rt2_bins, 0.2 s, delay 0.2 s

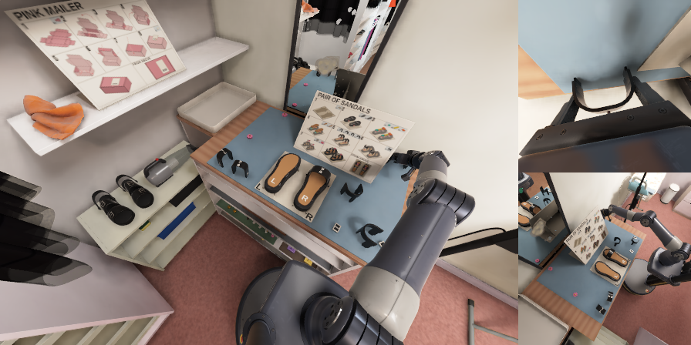R 873 -52 40, 64 23 -73, -34 94 0, 93. Base. Camera 2 195 707, 48 34 -81, 58 -82 0

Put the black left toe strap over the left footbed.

0 127 128 136 128 128 128 62 128 128 128
